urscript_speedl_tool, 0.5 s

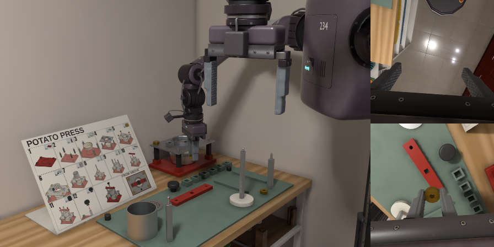R 24 463 1285, 0 100 -1, -34 1 94, 26. L 95 132 622, 0 100 0, 84 0 -54, 110. Base. Camera 615, 0 26 97, 100 1 0

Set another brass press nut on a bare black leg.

speedl(in_tool([-0.036, 0.231, 0.002, 0.00, 0.00, -0.58]), a=5) # right
rq_move(255) # right
speedl(in_tool([0.000, -0.001, 0.000, 0.00, 0.00, 0.00]), a=5) # left
rq_move(0) # left
set_base([0.000, 0.000, 0.000])
